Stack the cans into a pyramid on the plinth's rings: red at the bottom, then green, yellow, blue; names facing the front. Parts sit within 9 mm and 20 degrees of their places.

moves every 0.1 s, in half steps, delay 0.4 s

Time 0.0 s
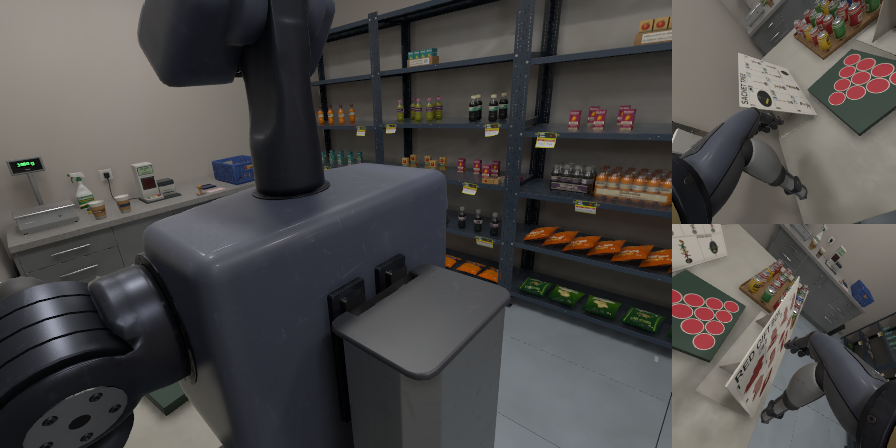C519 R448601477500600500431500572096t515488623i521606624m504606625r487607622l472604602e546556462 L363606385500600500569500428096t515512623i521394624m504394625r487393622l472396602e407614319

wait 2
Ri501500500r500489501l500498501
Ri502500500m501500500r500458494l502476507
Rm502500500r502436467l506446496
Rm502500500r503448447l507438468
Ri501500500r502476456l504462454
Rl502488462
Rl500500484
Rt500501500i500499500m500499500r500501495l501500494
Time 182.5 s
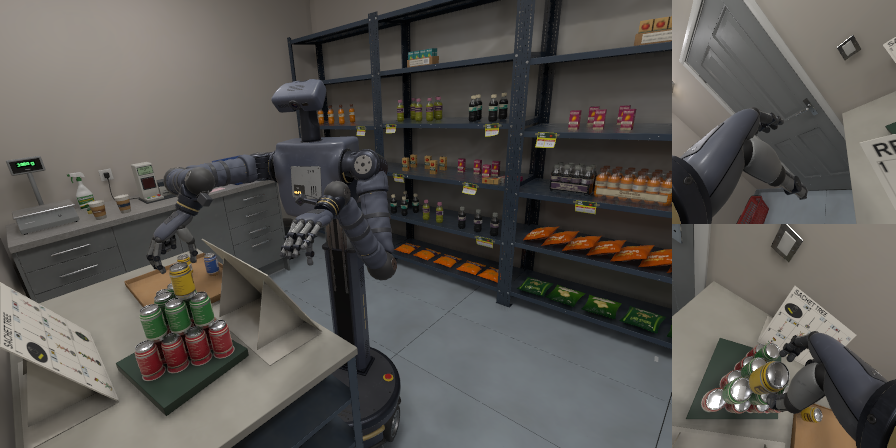C519 R386588464500600500418500442062t515508624i524585625m506585625r490541564l478539558e361552545 L468587448474582449536557573096t515512623i521394624m504394625r487393622l472396602e523631512

R426574590500458500500
R427574587500458498500
R427574585500458498500
R425576588502458500500
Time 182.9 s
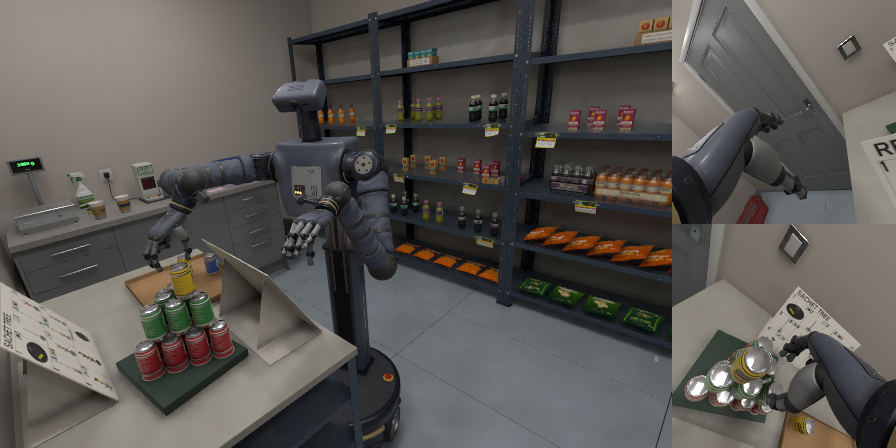C519 R375598475499600500431500427062t515508624i524585625m506585625r490541566l479539559e346559565 L468587448474582449536557573096t515512623i521394624m504394625r487393622l472396602e523631512

R425574588500458500500
R425574588500458500500e500498616
R425576586500458500500e506492597
R428572581500460500500
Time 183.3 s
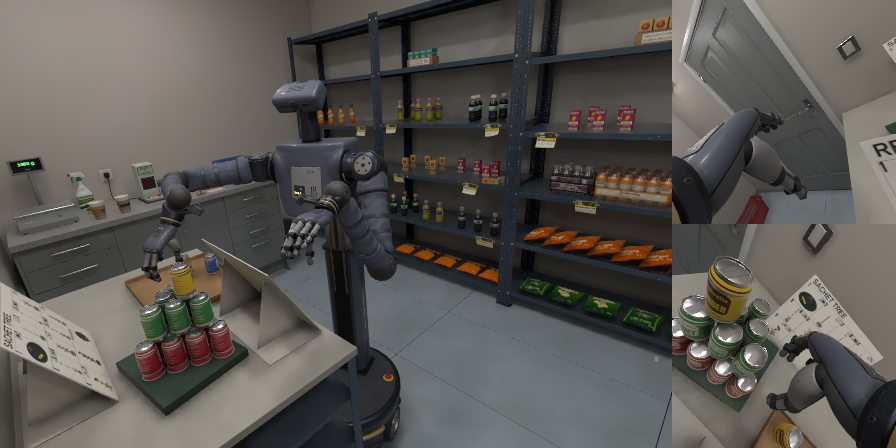C519 R359614494500600500458500409062t515508624i524585625m506585625r490541566l479539560e338566595 L468587448474582449536557573096t515512623i521394624m504394625r487393622l472396602e523631512

R435566574500464500500
R449548555500472500500
R472528532500482500500
R489512514
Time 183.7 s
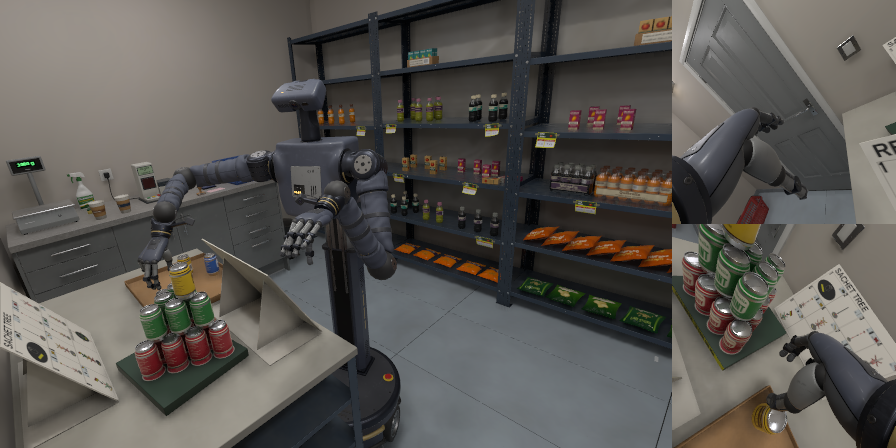C519 R341632515500600500491500400062t515508624i524585625m506585625r490541566l479539560e339565617 L468587448474582449536557573096t515512623i521394624m504394625r487393622l472396602e523631512

hold
hold
hold
R500504500
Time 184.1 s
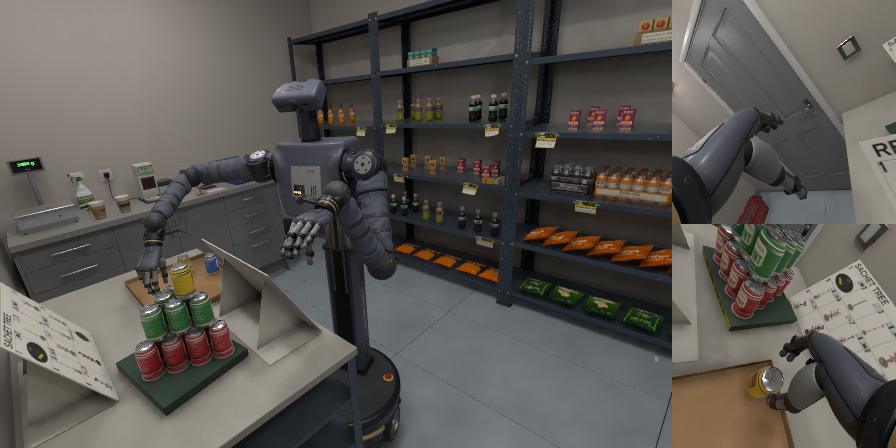C519 R334639523500600500505500400062t515508624i524585625m506585625r490541566l479539560e340565622 L468587448474582449536557573096t515512623i521394624m504394625r487393622l472396602e523631512

R500524500
R500544500t500502500i500499500m500499500
R502548500t500501500
R500538500t500504500i500496500m500496500
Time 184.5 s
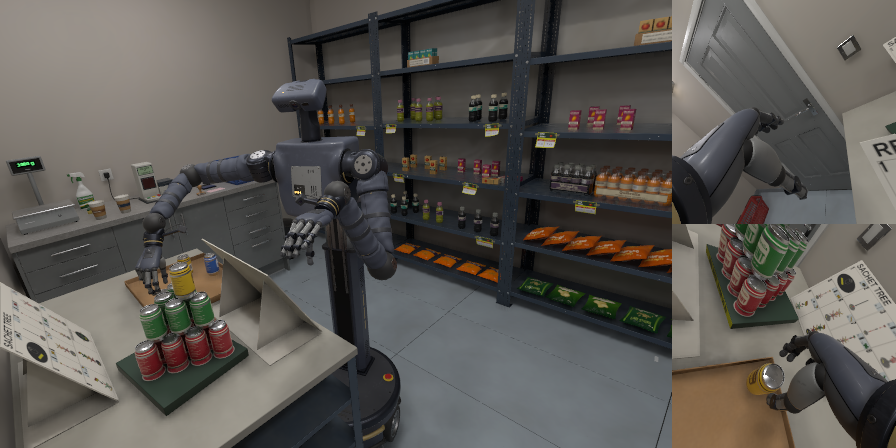C519 R334639524500600500505500400062t515508624i524585625m506585625r490541566l479539560e340565622 L468587448474582449536557573096t515512623i521394624m504394625r487393622l472396602e523631512

R500522500t500512500i500488500m500488500
R502510500i500488500m500488500
Rt500511500i500489500m500489500
R500502502t501505499i499499499m500499499r500500499
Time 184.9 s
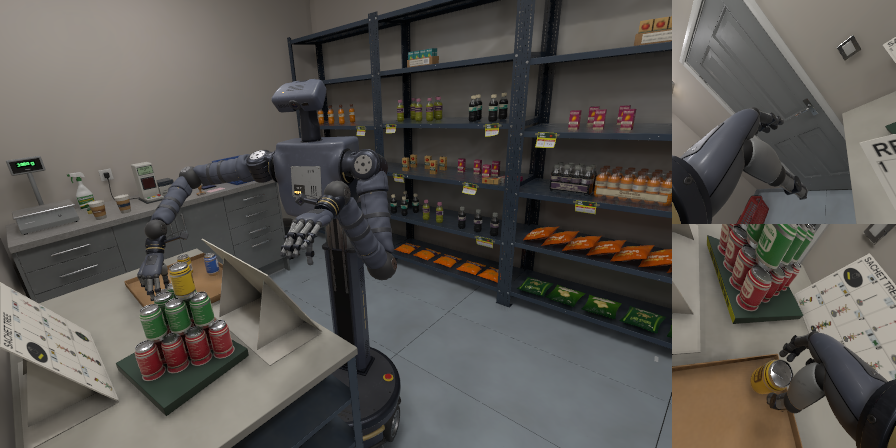C519 R334648524500600501505501400060t515509624i524584625m506584625r490541566l479539560e339568620 L468587448474582449536557573096t515512623i521394624m504394625r487393622l472396602e523631512

Rt501516498i499495499m500496498r500500497l500500498
Rt502526495i498490498m500491497
R500498500t502526494i499488498m499489497r500500497l501500497
R500488500t503527493i499485497m499486496r500500497
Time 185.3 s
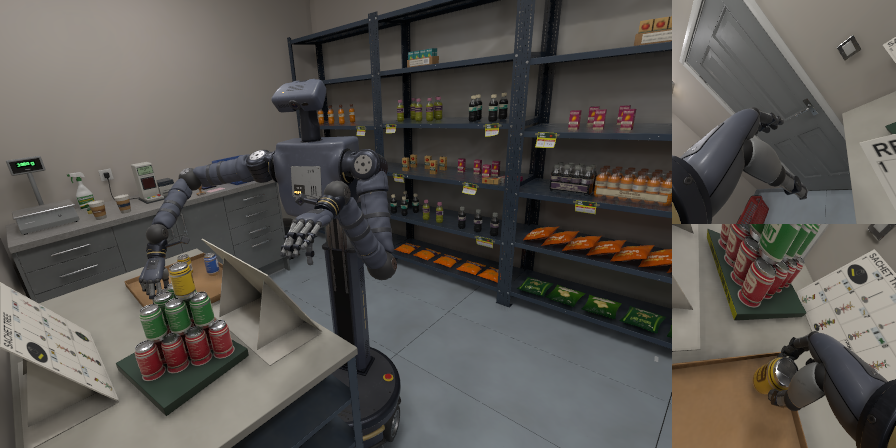C519 R334650524500600500505500400047t515514625i524576626m506576626r490541566l479539560e339568619 L468587448474582449536557573096t515512623i521394624m504394625r487393622l472396602e523631512

R500470498t503526494l501501498
R500434498r500500497l501501498
R502402500498498500500t502526494l500500498
R502386500r500501497l500500498
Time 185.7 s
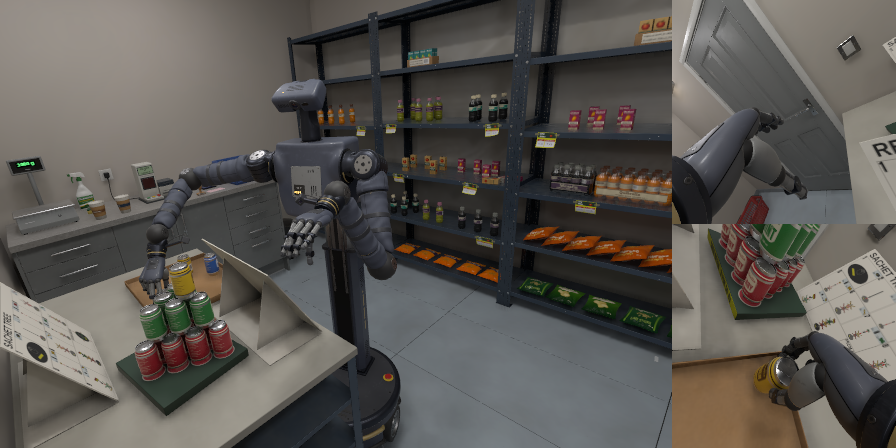C519 R334649524500600501505501400045t515517624i524577625m506577625r490540562l479539556e339568619 L468587448474582449536557573096t515512623i521394624m504394625r487393622l472396602e523631512

R506386491500494500500
R518394468502484500500r500501497l500501498
R532402443502474500500e486488450
R546410414500466500500
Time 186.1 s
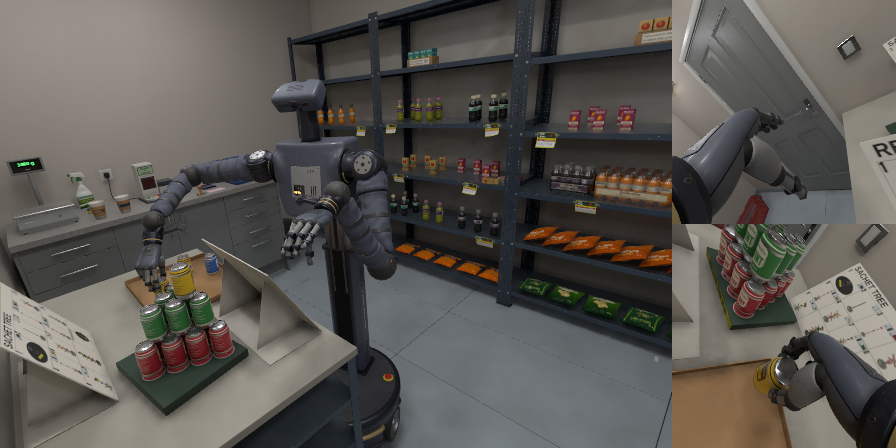C519 R334631524500600500506500400045t515516624i524577625m506576625r490541560l479540554e340564624 L468587448474582449536557573096t515512623i521394624m504394625r487393622l472396602e523631512

R557416395500462500500r500501499l500501499
R564420388500460500500
R564420388500460500500
R564426388500460500500e518476360
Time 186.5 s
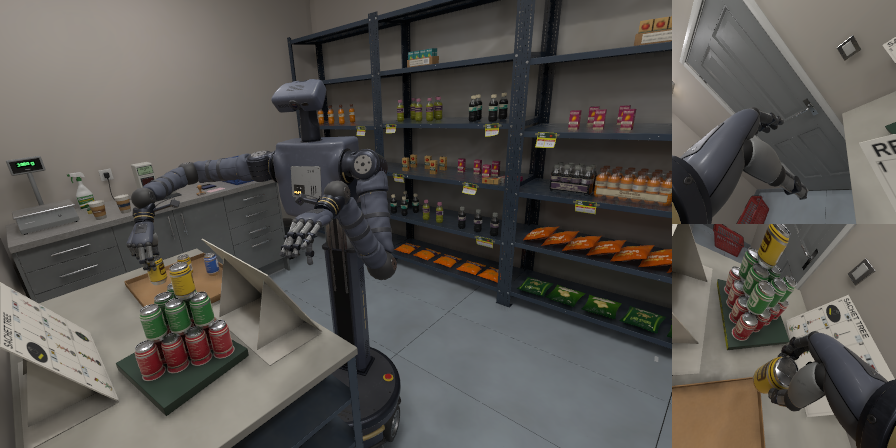C519 R340610512500600500523500403045t515516624i524577625m506576625r490541557l478541552e338561614 L468587448475582449536557573096t515512623i521394624m504394625r487393622l472396602e523631512

R564438390500460500500e534474359 Le500500500
R564470390498460500500e546482361
R562504390498460500500
R556520398498464500500
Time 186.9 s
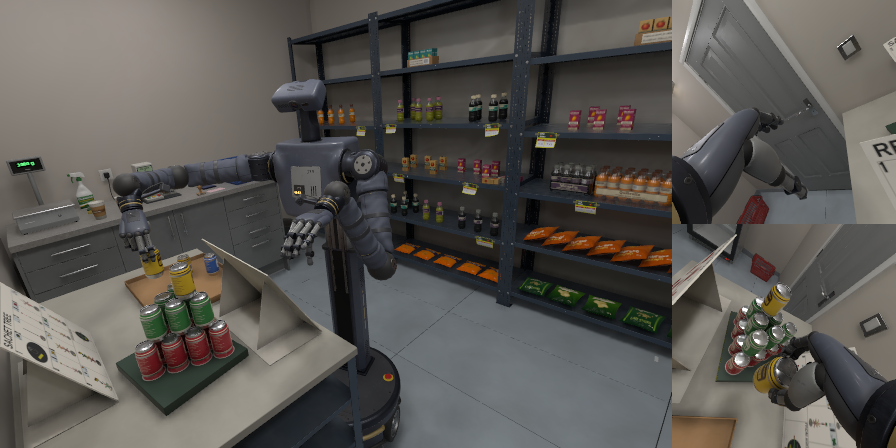C519 R355591485500600501555501416045t515516624i524577625m506576625r490542556l478542551e339558585 L468587448475582449536557573096t515512623i521394624m504394625r487393622l472396602e523630513

R548526413500468500500
R534518443500480500500
R519508470498490500500
hold
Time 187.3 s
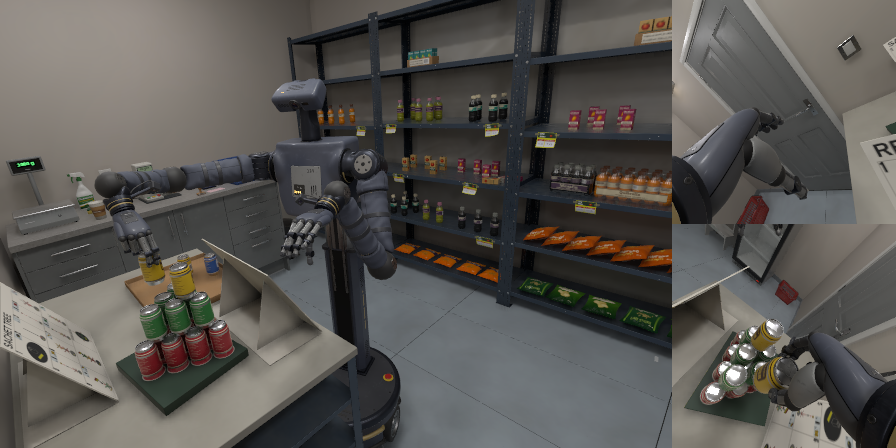C519 R367591465500600500574500433045t515516624i524577625m506576625r490542556l478542551e352557556 L468587448475582449536557573096t515512623i521394624m504394625r487393622l472396602e523630513

hold
R498498502
hold
hold
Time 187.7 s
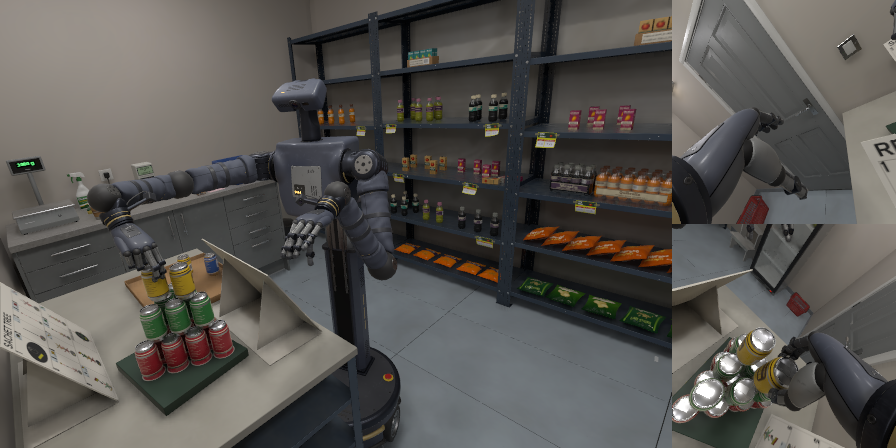C519 R372594456500600500581500441045t515516624i524577625m506576625r490542556l478542551e361557545 L468587448474582449536557573096t515512623i521394624m504394625r487393622l472396602e523630513

R500498500
R500502502
R502510502
R504516501t501527494i498485498m500487497r500501499
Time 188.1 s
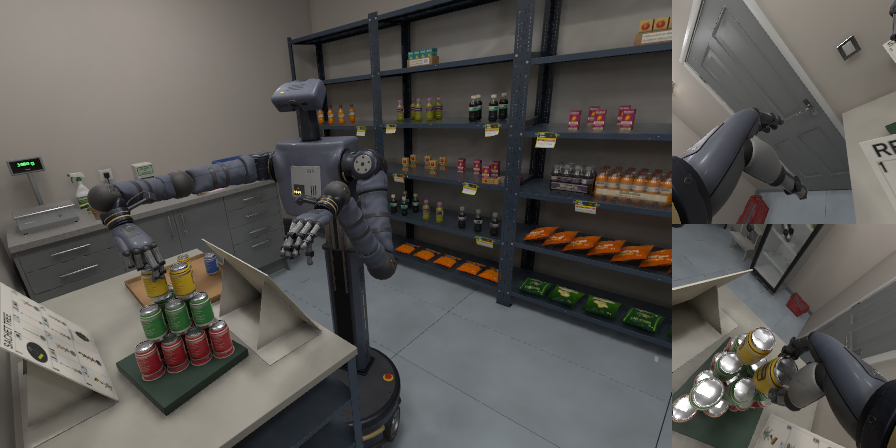C519 R372594456500600500581500441045t515516624i524577625m506576625r490542556l478542551e361557545 L468587448474582449536557574096t515512623i521394624m504394625r487393622l472396602e523630513

R504512501
R504510501t500514498i499493499m500493499
R502506502t501500500i500500499m500500499r500499500
R500504502t501499500i500502500m500501500
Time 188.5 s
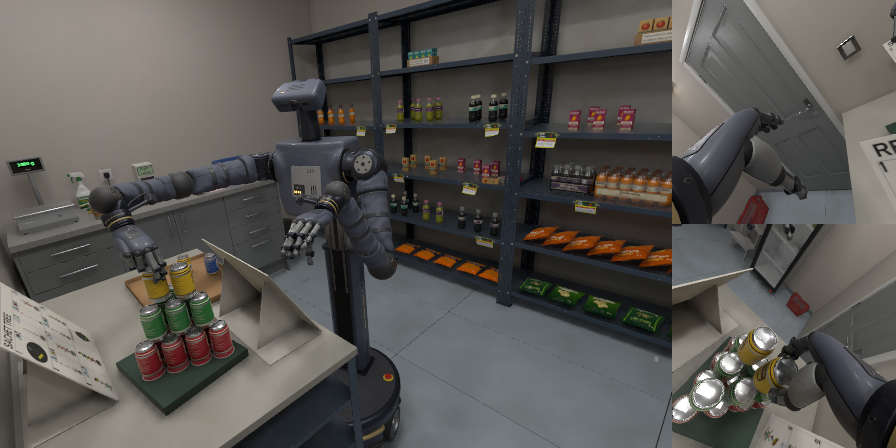C519 R372596457500600500581500441045t515516624i524577625m506576625r490542556l478542551e361559545 L468587448474582449536557573096t515512623i521394624m504394625r487393622l472396602e523630513

Rt501498500i500503500m500503500
R500502500t500497500i500503500m500503500
Rt500494500i500505500m500506500r500499502l500499501
Rt500496500i500503500m500504500r500499504l500500503
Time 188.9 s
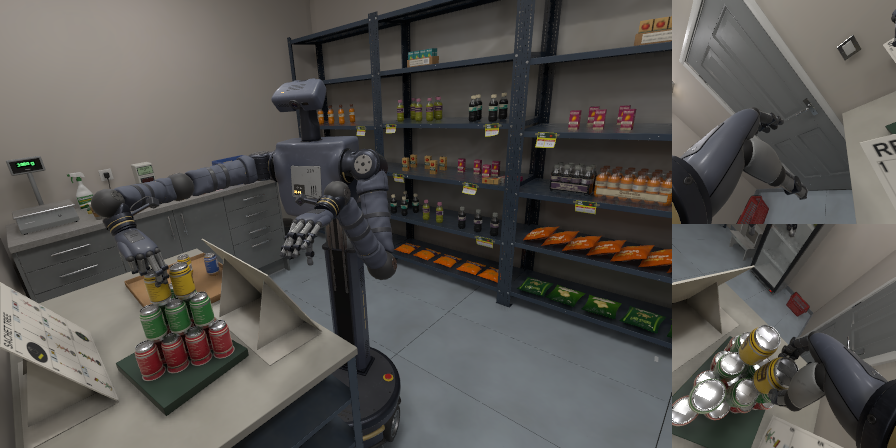C519 R372598457500600500581500441049t515514625i524578625m506578625r490542556l478542551e360560545 L468587448474582449536557573096t515512623i521394624m504394625r487393622l472396602e523630513

Rt500498500l501498505
R500496502t500498500i500502500m500502500r500499506l500499503
R500484502l501498504
R498466500t500499500r500500504
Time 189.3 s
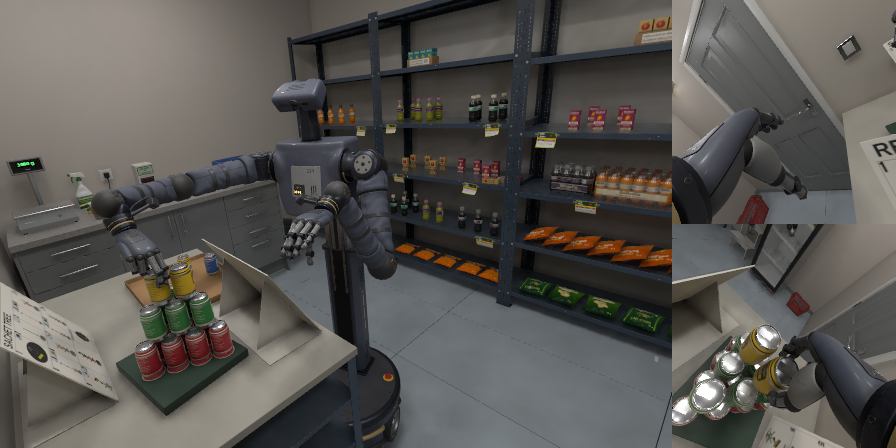C519 R372598457500600500581500441059t515510625i524583625m506583625r490541559l478541553e360560545 L468587448474582449536557573096t515512623i521394624m504394625r487393622l472396602e523630513

R498438500r500500502l501499503
R499420504500498500500r500500502e509454492
R495440517500496500500e495464507
R489476537500494500500l500500501
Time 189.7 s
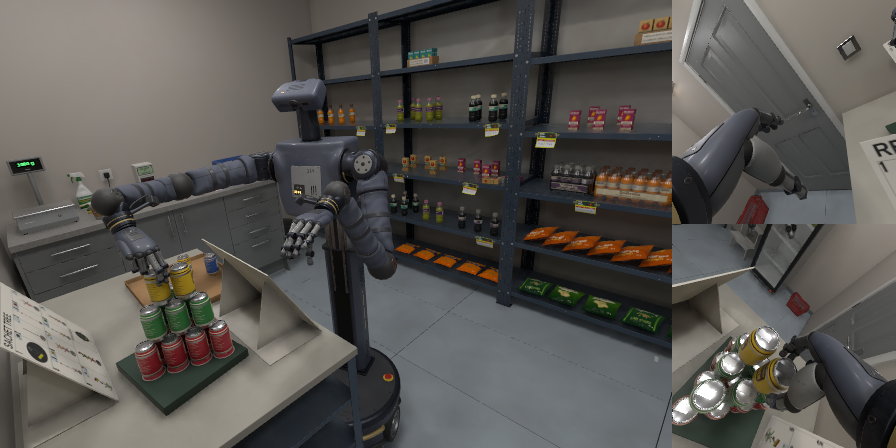C519 R372593457500600500581500441061t515508625i524585625m506585625r490540564l479539558e360558545 L468587448474582449536557573096t515512623i521394624m504394625r487393622l472396602e523630513

R474514566502490500500
R463536595502486500500
R456546610500484500500
R457546616500484498500
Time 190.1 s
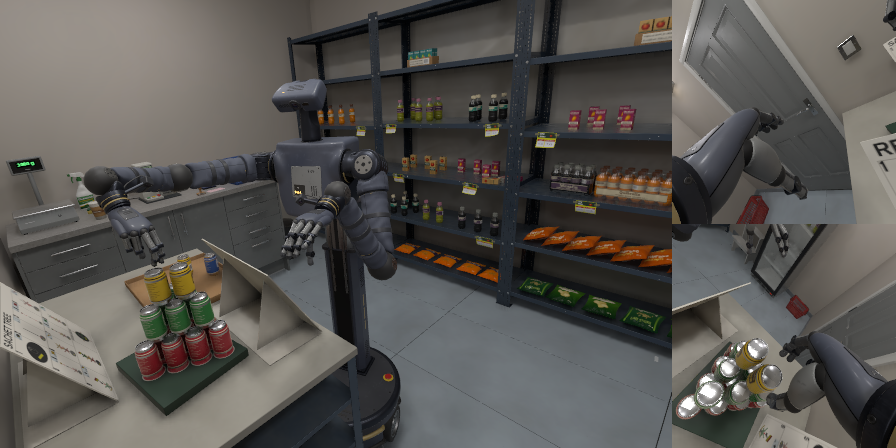C519 R371583462500600500583500444062t515508625i524585625m506585625r490540566l479539559e359552547 L469587448474582449536557574096t515512623i521394624m504394625r487393622l472396602e523631512

R460548618500484498500e451528603
R460548618502482500500e462518607
R457548616502482500500
R457548616502482500500
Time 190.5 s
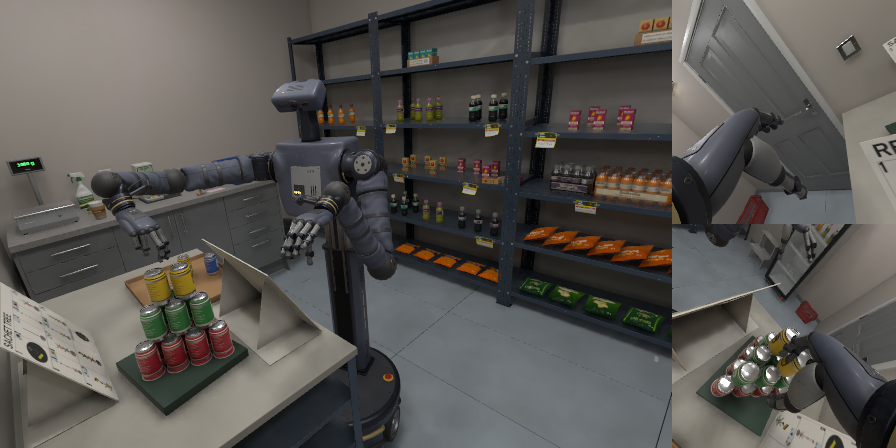C519 R361593486500600500589500454062t515508625i524585625m506585625r490540566l479539560e345560567 L468587448474582449536557573096t515512623i521394624m504394625r487393622l472396602e523631512

R457550616500482500500
R457548616500482500500
R457548616502482500500
R459548616502482500500
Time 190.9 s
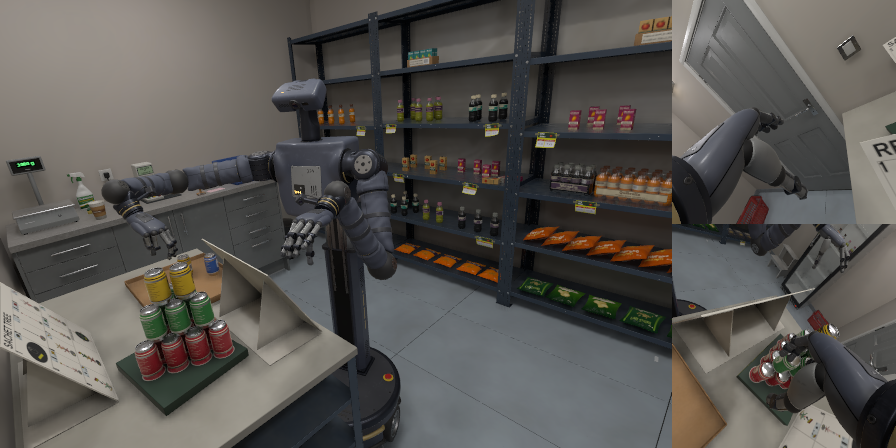C519 R352603511499600500594501466062t515508625i524585625m506585625r490540566l479539560e338564590 L468587448474582449536557573096t515512623i521394624m504394625r487393622l472396602e523630513

R459548616502482500500
R457548616502484500500
R457546614502484500500
R457546616500482500500
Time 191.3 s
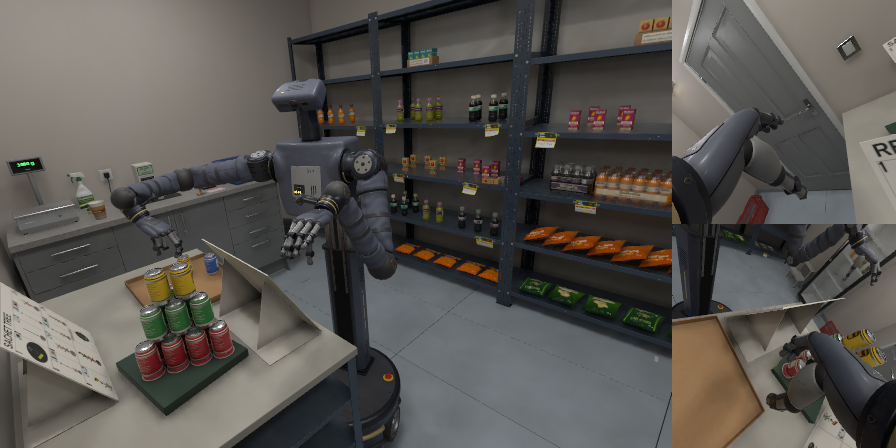C519 R343614536499600500598501479062t515508625i524585625m506585625r490540566l479539560e338565611 L468587448474582449536557573096t515512623i521394624m504394625r487393622l472396602e523631513

R457548616500482500500
R457548616502482500500
R459548614502482500500
R458546612500484500500
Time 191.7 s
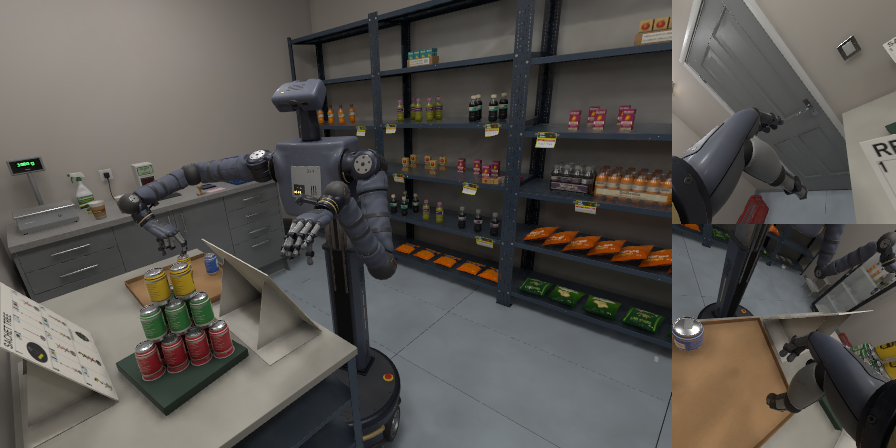C519 R334624561500600499600500491062t515508625i524585625m506585625r490540566l479539560e341563627 L468587448474582449536557573096t515512623i521394624m504394625r487393622l472396602e523630513

R461542603500484500500
R468536590502486500500
R480524557502490500500
R489512529
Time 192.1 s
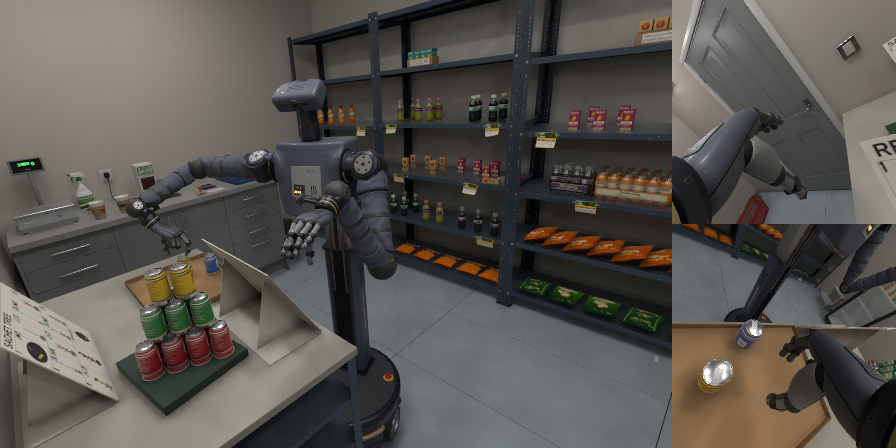C519 R326634583500600500600500502062t515508625i524585625m506585625r490540566l479539560e344559637 L468587448474582449536557573096t515512623i521394624m504394625r487393622l472396602e523630513

R496504509500498502500
hold
hold
R502502500
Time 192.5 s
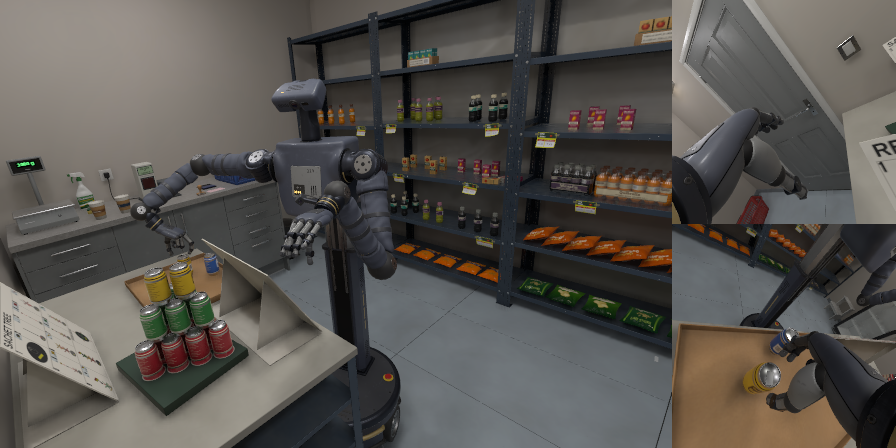C519 R320639597500600500600500510062t515508625i524585625m506585625r490540566l479539560e345558639 L468587448474582449536557573096t515512623i521394624m504394625r487393622l472396602e523630513

R500524500
R500544500i500499500
R500548500t500501500
R500538500t500504500i500496500m500496500
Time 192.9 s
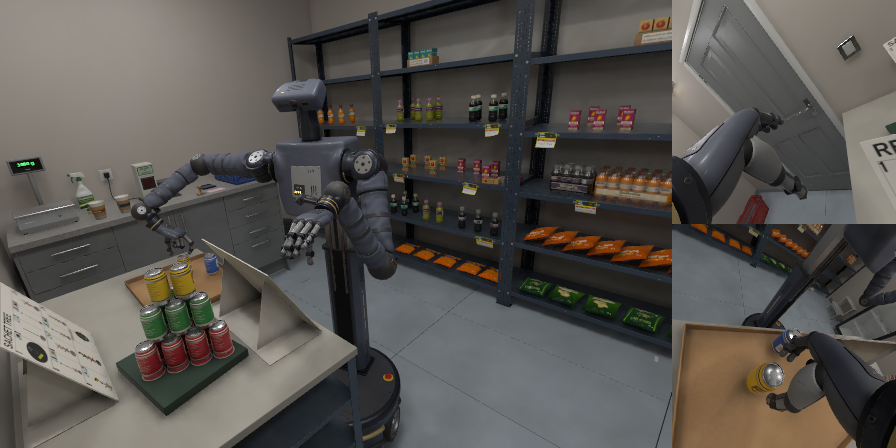C519 R320640597500600500599500510062t515508625i524585625m506585625r490540566l479539560e346558639 L468587448474582449536557573096t515512623i521394624m504394625r487393622l472396602e523630513

R502524500t500512500i500488500m500488500
R502510500i500488500m500488500
Rt500511500i500499500m500489500
Rt500503499i499498499m500499499
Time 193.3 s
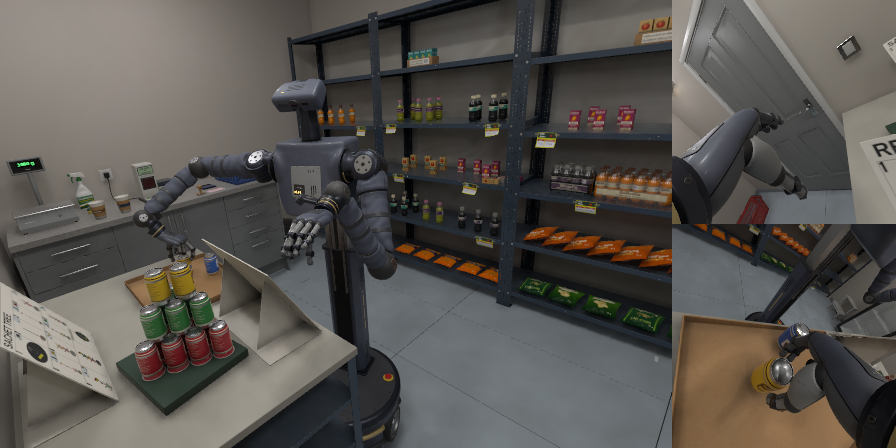C519 R320649597500600500599500510057t515510625i524582625m506583625r490540566l479539560e344561636 L468587448474582449536557573096t515512623i521394624m504394625r487393622l472396602e523631513

Rt501514498i499493499m500495498r500500498l500501498
Rt502523495i499487498m500490496r500500497l501500497
R500498500t502526494i499486498m500488496l501500497
R500486500t502527494i498485497m500486496r500500497l501501497
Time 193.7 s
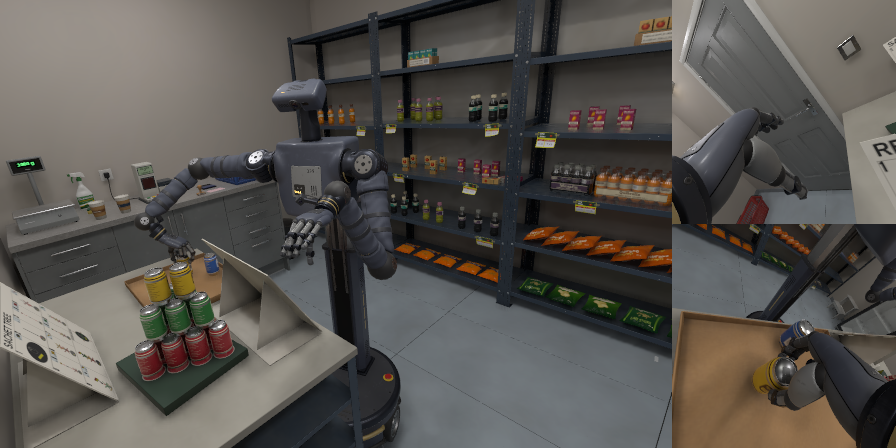C519 R321650597500600500599500510047t515515625i524578625m506576626r490540566l479539560e344561636 L468587448474582449536557573096t515512623i521394624m504394625r487393622l472396602e523630513

R500466500r500500497l501500497
R500432500l500500498
R502400498500502500500r500500497l500500498
R510384486500510500500e517480535
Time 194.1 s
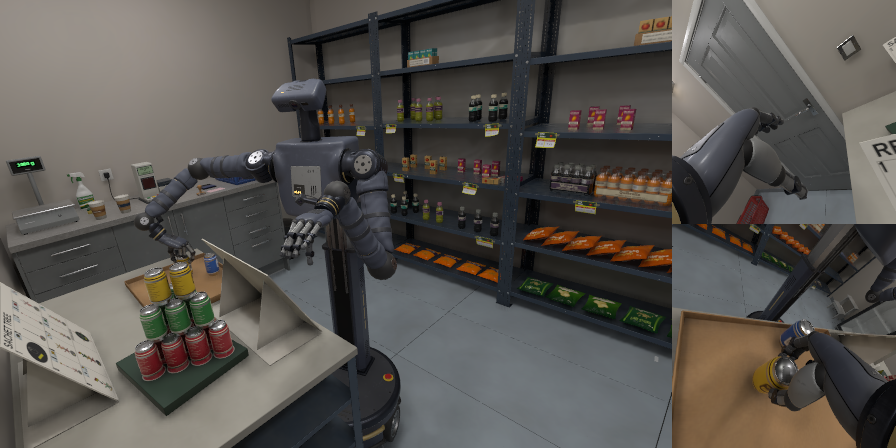C519 R321649597500600500599500510045t515516624i524577625m506576625r491540563l479539556e344561636 L468587448474582449536557573096t515512623i521394624m504394625r487393622l472396602e523631513

R516382466500522500500e514490528
R529382431500542500500r499501498l500501498
R542384400500560500500
R549388385500572498500
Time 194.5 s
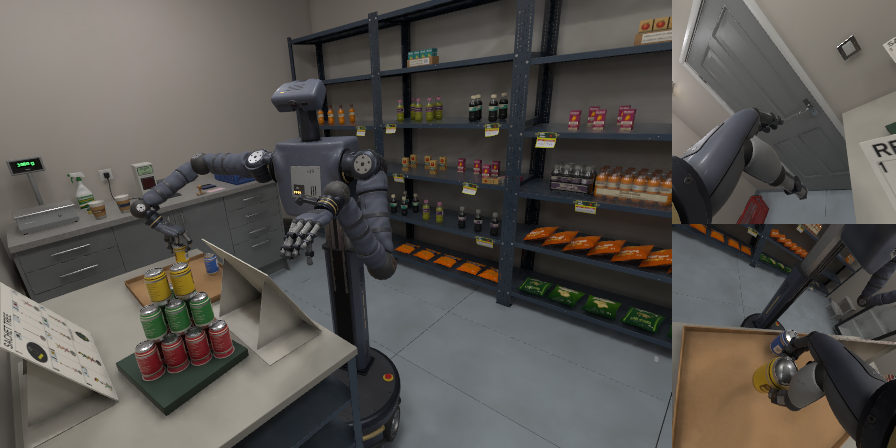C519 R321630596499600500600501507045t515516624i524577625m506575625r491540559l479540553e347556642 L468587448475582449536557573096t515512623i521394624m504394625r487393622l472396602e523631512

R554394378500576498500r500501499l500501499
R555422375500578498500
R555456373498578500500
R555482371498578500500r500501499
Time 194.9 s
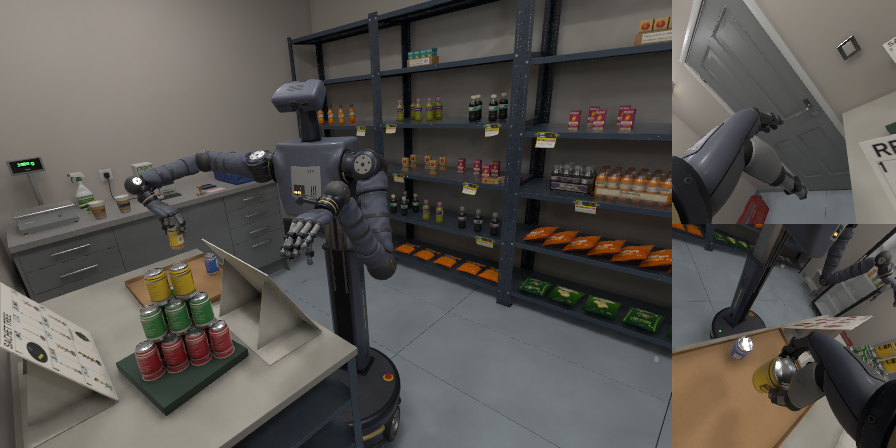C519 R329605577499600500595501467045t515516624i524577625m506575625r490541557l479541552e349555645 L468587448475582449536557573096t515512623i521394624m504394625r487393622l472396602e523631512

R553496372498578500500
R551502376498576500500
R550502380498572500500
R551500382496570501500e468524410
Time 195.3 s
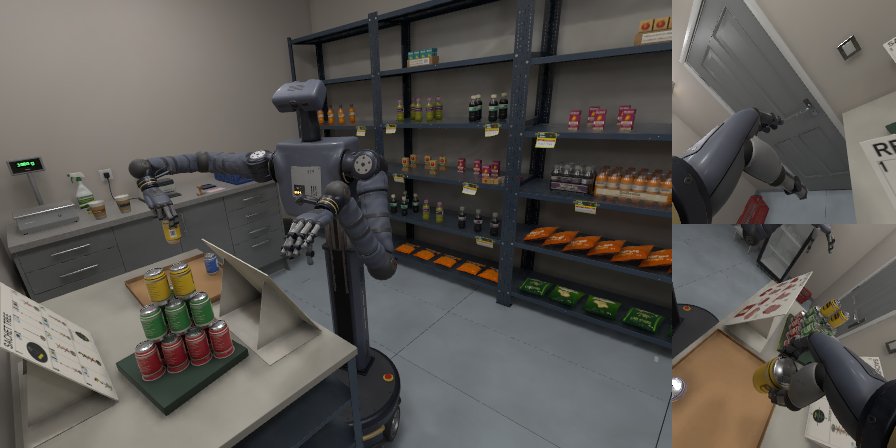C519 R341594550499600501562502421045t515516624i524577625m506575625r490542556l478541551e346556641 L468587448475582449536557573096t515512623i521394624m504394625r487393622l472396602e523631512

R551500382496570501500e471522392
R552500380498572500500e477520360
R553500374498576502500
R554500369498578502500
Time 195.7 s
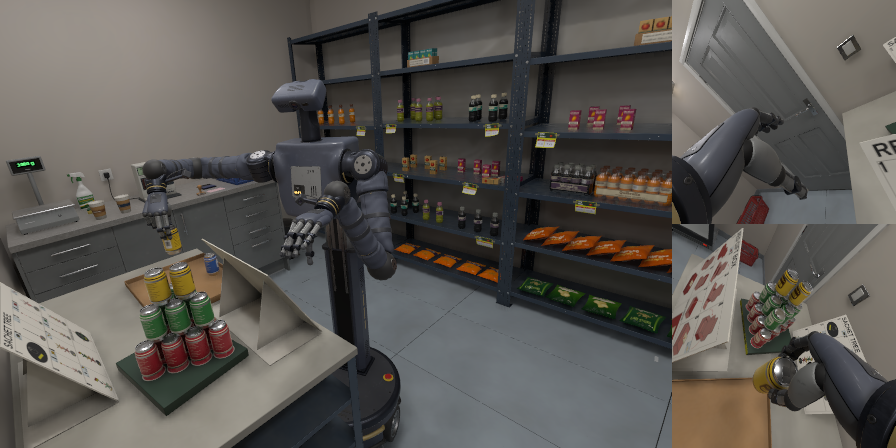C519 R353594522500600501506501400045t515516624i524577625m506575625r490542556l478541551e340561626 L468587448475582449536557573096t515512623i521394624m504394625r487393622l472396602e523631512

R556500369498578502500
R556502377498574502500
R552502390498568502500
R539500417498552502500e561492382
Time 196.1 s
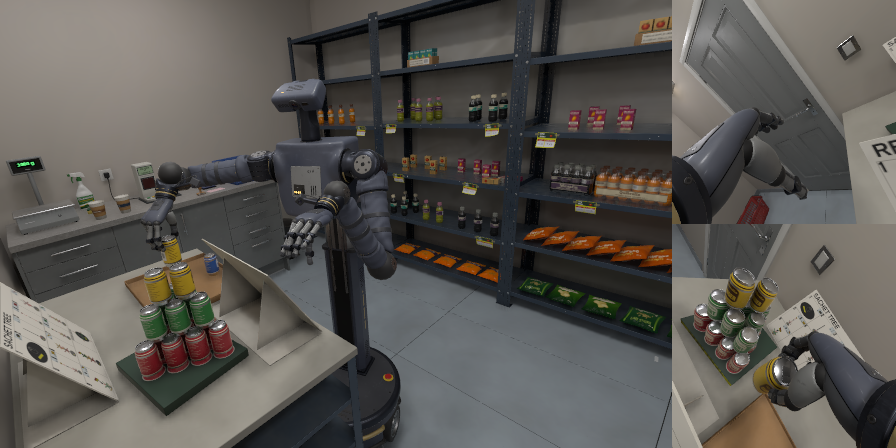C519 R364594496501600501452501413045t515516625i524577625m506575625r490542556l478541551e338565592 L468587448475582449536557573096t515512623i521394624m504394625r487393622l472396602e523631512

R523500453500530502500e540490433
R508502480500514502500e519496472
R501502496
hold
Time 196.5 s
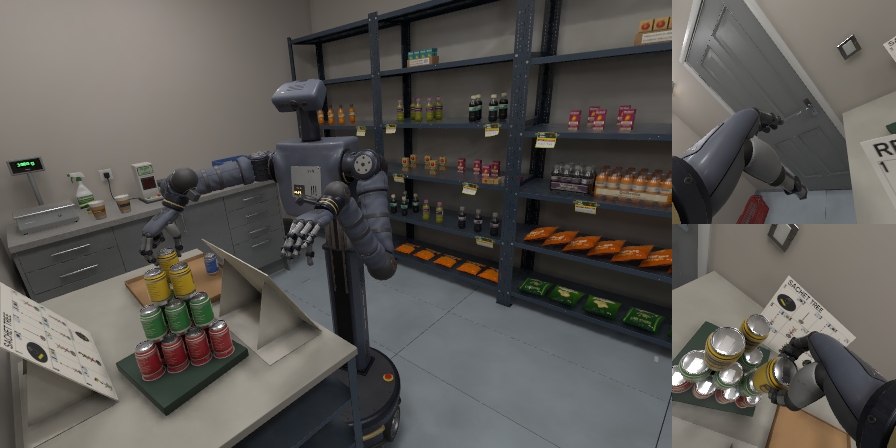C519 R373594475500600500419500441045t515516625i524577625m506575625r490542556l478541551e350564559 L468587447474582449536557574096t515512623i521394624m504394625r487393622l472396602e523630513

hold
hold
hold
R502506498
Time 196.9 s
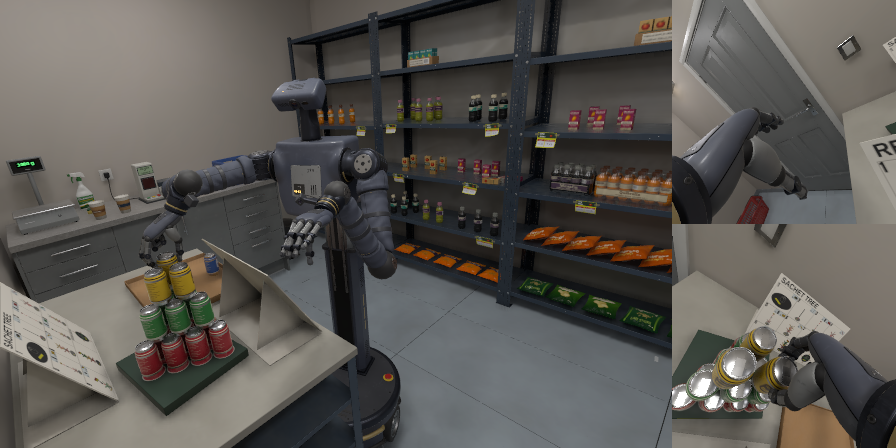C519 R373594474500600500417500445045t515516625i524577625m506575625r490542556l478541551e353564555 L468587448474582449536557573096t515512623i521394624m504394625r487393622l472396602e524630513

R502514498
R501516496
R501512496t500520496i499489499m500491498r500501500
R502508498t500507499i500496499m500497499
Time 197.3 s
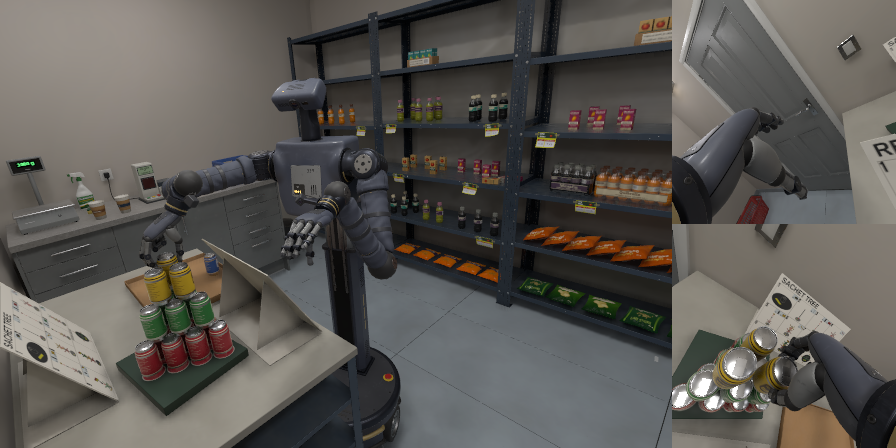C519 R374595473500600500417500444045t515516625i524577625m506575625r490542556l478541551e353564555 L468587448474582449536557573096t515512623i521394624m504394625r487393622l472396602e524630513

R502506500t500499500i500501500m500501500r500499500
Rt501498500i500502500m500502500r500499500
Rt501497500i500503500m500503500
Rt500496500i500504500m500504500
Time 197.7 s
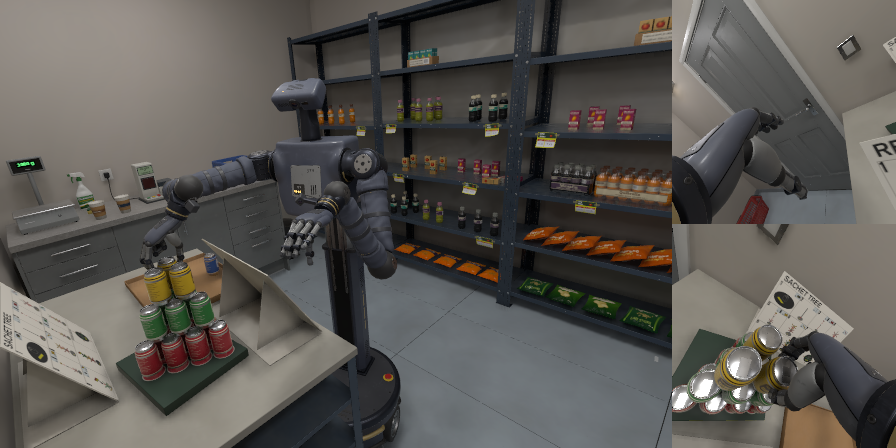C519 R374598472500600500417500444046t515515624i524577625m506576625r490543556l478541551e353566554 L468587448474582449536557573096t515512623i521394624m504394625r487393622l472396602e524630513

Rt500496500i500505500m500506500r500500503l500500503
Ri499503500m500504500r500499504l500499503
R500500502t500501500i499500500m500501500r500499507l501498506
R500490502t500498500i500502500m500503500l500499504
R500476500r500499504l500500503
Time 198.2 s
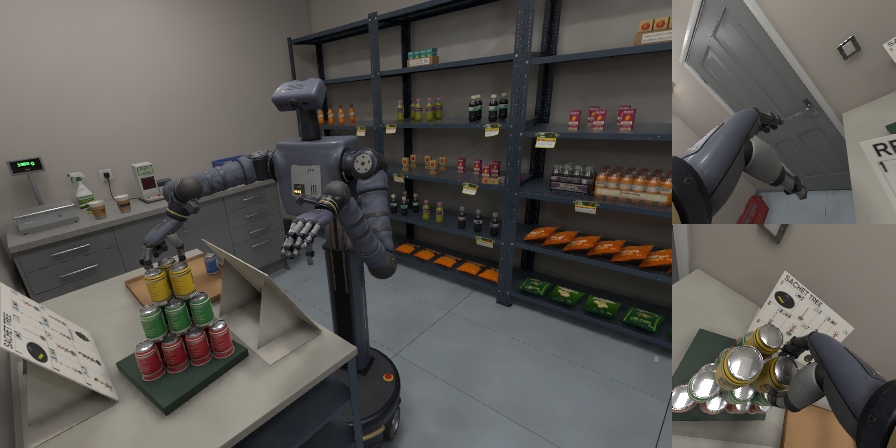C519 R374598472500600500417500444056t515511624i524582625m506581625r490542557l478541551e353566554 L468587448474582449536557573096t515512623i521394624m504394625r487393622l472396602e524630513

R500452500r500500502l500500502
R500430502i500501500r500500502
R497436515500494500500
R493466536500486500500l500500501e474484536
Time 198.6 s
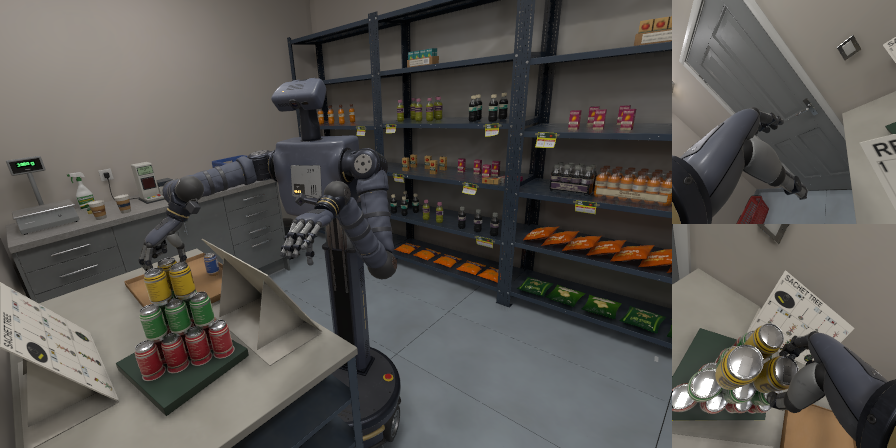C519 R374597472500600500417500444059t515510624i524584625m506584625r490541563l478540557e353565554 L468587448474582449536557573096t515512623i521394624m504394625r487393622l472396602e524630513

R485496568500474500500e453500572
R479514600500460498500e438516614 Le497502494
R475522621500452498500e437522647
R474522631500448500500
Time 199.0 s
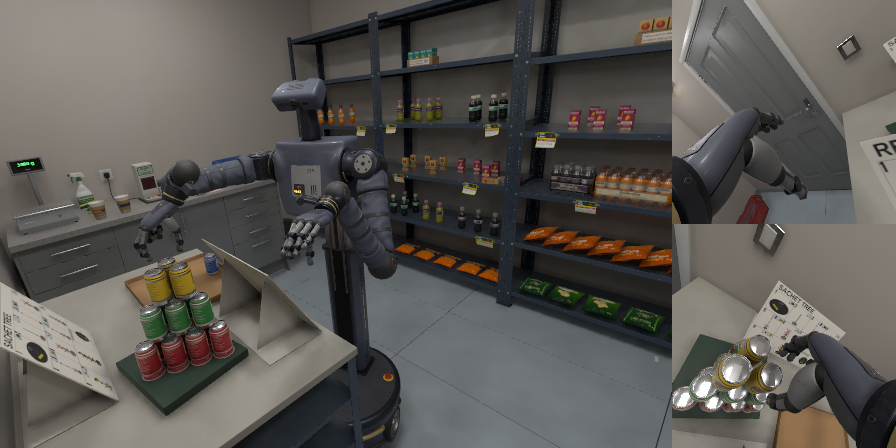C519 R374585474500600500419500442062t515508624i524585625m506585625r490540565l478540558e351560556 L468587448474582449536557574096t515512623i521394624m504394625r487393622l472396602e524630513

R477524635502448500500
R477522633502448500500
R476524629500446500500
R476524629500446498500
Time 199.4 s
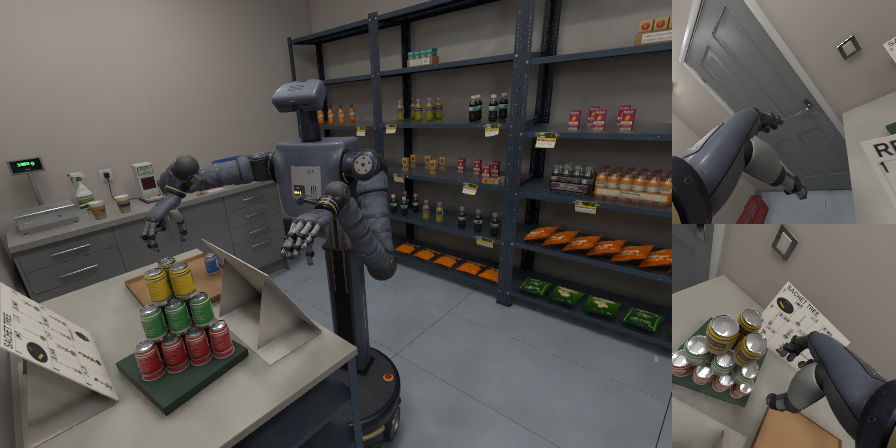C519 R369588496500600500440500420062t515508624i524585625m506585625r490540566l478540559e339563585 L468587448474582449536557573096t515512623i521394624m504394625r487393622l472396602e523630513

R474522631502448498500
R475522633502448498500e577452668
R476522629500448500500
R475522625500450498500
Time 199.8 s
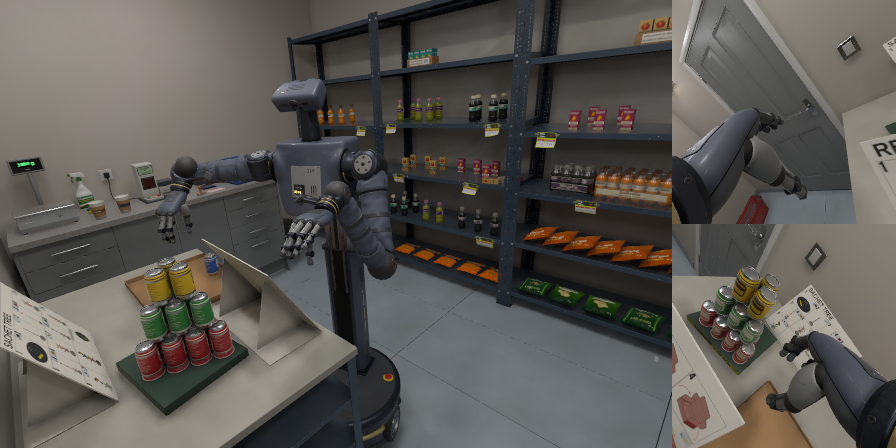C519 R364593524499600500475500403062t515508624i524585625m506586625r490540566l478540559e340560626 L468587448474582449536557573096t515512623i521394624m504394625r487393622l472396602e523630513

R473528625502450498500
R472534628500448500500
R472554628500446500500e564510555
R474584627502448498500
